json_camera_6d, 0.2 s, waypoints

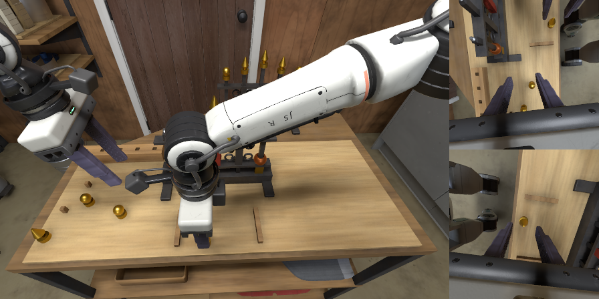R -44 170 446, -1 69 72, -4 -72 69, 52. L -228 39 438, 21 62 75, 12 75 -65, 52. Base. Head -3 46. Camera 531, 0 -70 -72
{"right": {"position": [-0.044, 0.170, 0.446], "rotation": [-0.999, 0.021, -0.028, -0.035, -0.719, 0.694], "gripper": 0.052}, "left": {"position": [-0.228, 0.039, 0.438], "rotation": [0.970, -0.229, -0.078, 0.124, 0.748, -0.652], "gripper": 0.052}, "base": [0.000, 0.000, 0.000], "head": [-0.053, 0.801]}

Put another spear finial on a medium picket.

{"right": {"position": [-0.044, 0.170, 0.445], "rotation": [-0.999, 0.022, -0.028, -0.035, -0.719, 0.694], "gripper": 0.052}, "left": {"position": [-0.288, 0.102, 0.460], "rotation": [0.846, -0.516, 0.130, 0.481, 0.638, -0.601], "gripper": 0.052}, "base": [0.000, 0.000, 0.000], "head": [-0.050, 0.801]}
